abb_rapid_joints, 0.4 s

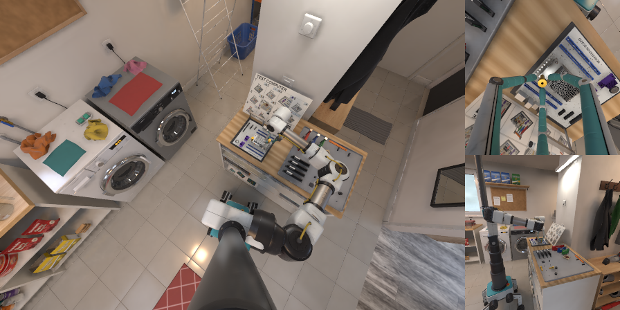R joints 76 27 -83 98 77 -93 -19, 587 -46 81, 0 0 -100, 2 100 0, 29, tips 0 -21 199, 18 10 200, -18 11 199. Torso joints 423. Base. Camera 37 15 1062, 33 14 -93, 37 -93 0
MoveAbsJ [75.8,26.5,-82.6,98.1,76.5,-92.5,-18.6], vmax, fine, tool0;
g_MoveTo 29.4;
Set_thumb [0.0,-21.1,199.2];
Set_index [18.1,10.4,199.5];
Set_middle [-18.4,10.6,199.2];
Set_torso [423.1];
Set_base [0.0,0.0,0.0];

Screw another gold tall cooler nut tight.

MoveAbsJ [78.0,26.9,-85.4,98.1,78.5,-90.3,-76.9], vmax, fine, tool0;
g_MoveTo 29.5;
Set_thumb [0.0,-21.5,198.4];
Set_index [18.1,10.5,199.5];
Set_middle [-18.4,11.2,199.2];
Set_base [0.0,0.1,0.0];
